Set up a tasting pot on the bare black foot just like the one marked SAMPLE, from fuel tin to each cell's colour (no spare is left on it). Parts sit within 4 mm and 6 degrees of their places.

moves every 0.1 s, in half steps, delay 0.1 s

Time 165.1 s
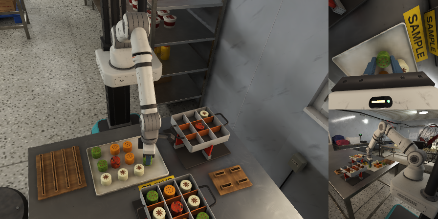C542 R504724416500600500502500400039e485600480

hold
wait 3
R500482500
R500462500500502500500
R504434504500506500500
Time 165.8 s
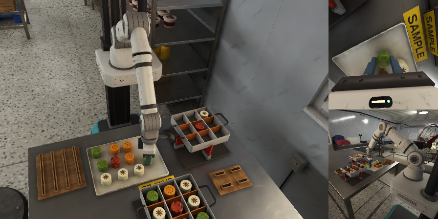C542 R504721416500600500502500400039e485598481

R514410505500508500500
R532392511500512500500
R555388518502514500500
R579404527502514500500
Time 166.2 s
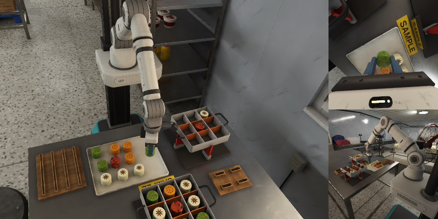C542 R509701417500600500495500400039e486587490

R599426534500514500500
R614452539500514500500
R620472543500512500500
R624488543500514500500
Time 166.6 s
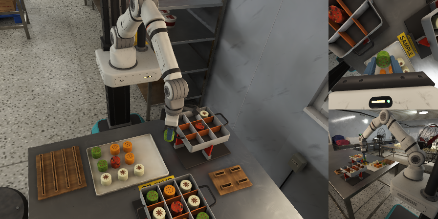C542 R531687424500600500484500401039e496584498

R626496543502514498500
R626498543502514498500
R624500543500514498500
R620502543500512500500
